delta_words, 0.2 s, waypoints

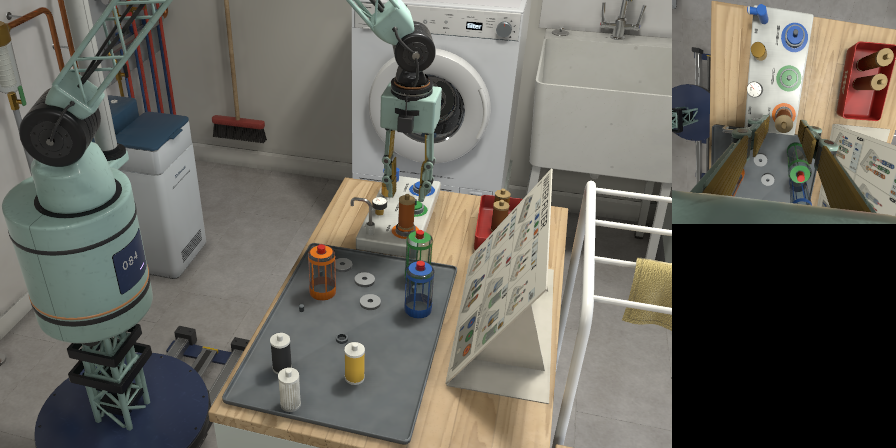R 152 873 1459, 0 100 0, 96 0 -30, 59. Base. Camera 1035, -1 55 83, 100 2 0

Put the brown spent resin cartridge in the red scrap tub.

R down 23 tipaway 0 B500500500
